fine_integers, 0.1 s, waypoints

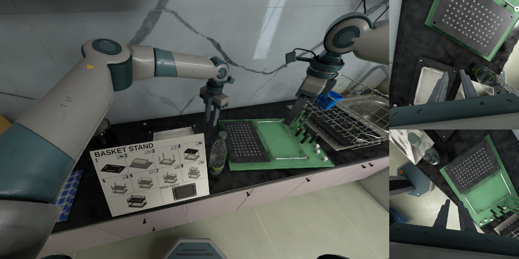R 511 -338 1194, 1 0 -100, 77 -64 1, 24. L 651 -80 1054, 0 0 -100, -77 -64 0, 34. Base. Head 0 46. Camera 136 2 1529, 69 0 -72, 0 -100 0
51104,-33808,119351,28418,13282,53,2442,65142,-8028,105364,28436,-13318,55,3424,0,0,0,-9,8011

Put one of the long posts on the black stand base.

51208,-34294,119142,28439,13246,65,2442,65200,-8476,105257,28451,-13326,83,3424,959,-4459,33,-31,8005
